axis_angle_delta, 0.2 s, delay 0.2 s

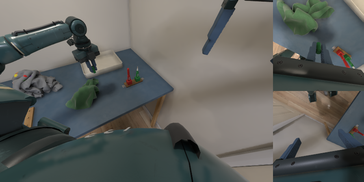R 337 -103 439, 0 0 -100, 0 100 0, 110. L 440 410 192, -1 0 -100, 95 -32 -1, 14. Base. Head 20 50. Camera 102 26 535, 60 22 -77, 34 -94 0

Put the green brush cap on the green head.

right position: 0.0 0.0 0.1
left position: 7.2 -7.9 0.1; rotation: -0.22 -0.97 -0.04 0.2; gripper: 0.0
head: -0.1 -0.1
